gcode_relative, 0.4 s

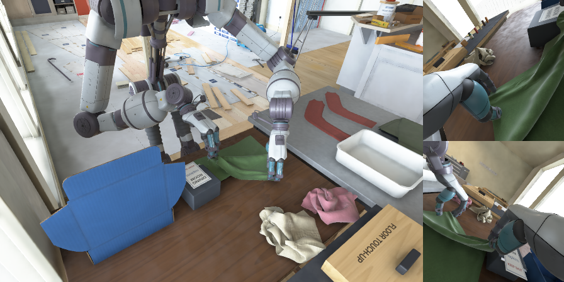R 534 -82 113, 39 0 -92, 92 0 39, 0, tips 21 50 152, 30 63 154, 5 62 153. L 666 115 20, 0 0 -100, -80 60 0, 44, tips 21 -25 153, 30 -90 155, 6 -90 154. Base. Camera 1116 -518 736, -63 47 -61, 58 82 3

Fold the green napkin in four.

T2 G91 G1 X0.0 Y0.8 Z-0.3 A0.0 B0.0 C0.0 S37.8
T2 M100 (thumb) -0.1 -4.5 -0.1
T2 M100 (index) -0.5 4.9 0.3
T2 M100 (middle) 0.0 3.7 -0.1
